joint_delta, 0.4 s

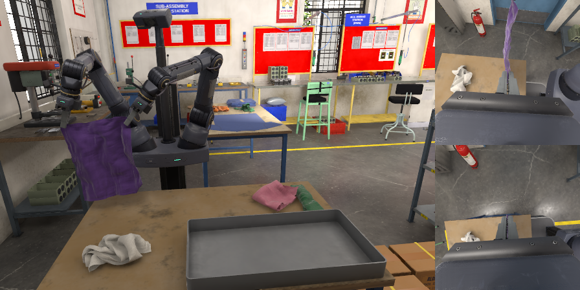R joints 9 11 15 86 137 -88 -81, 436 -359 402, 0 -34 -94, -100 0 0, 2. L joints -19 29 20 87 8 54 -58, 434 -111 400, 0 -64 -77, -100 0 0, 2. Torso joints 580. Base. Camera 1581 164 665, -95 7 -32, 9 100 -3

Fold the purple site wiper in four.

R500500500500500500500498 L500500500500501501500498 B500500500
